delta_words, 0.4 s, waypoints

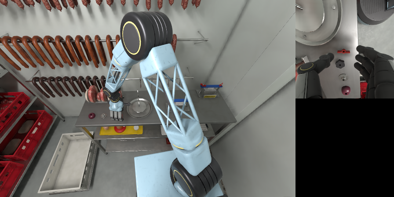R -223 783 511, 1 100 0, -16 0 -99, 66, tips 0 -45 176, 30 43 178, 0 44 178, -30 43 178. Camera 855, 0 76 65, 100 0 0

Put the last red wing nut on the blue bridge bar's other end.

R left 3 down 42 away 4 ccw 2 close 3t500503500i500499500m500499500r500499501
